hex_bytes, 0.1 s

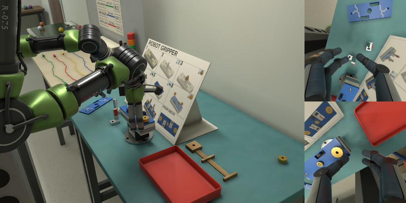R -79 468 790, 0 100 0, -1 0 -100, 30, tips 0 -24 145, 12 24 146, -12 23 146. L -214 461 1040, -14 99 6, 69 6 72, 25, tips 0 11 146, 12 -40 147, -12 -23 147. Base. Camera 584, -3 45 89, 100 7 0

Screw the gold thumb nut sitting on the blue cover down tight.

8907DD800800800800C0B8008008008008008008008008007FF805801800800800CC7800800800800800800800800800800800800
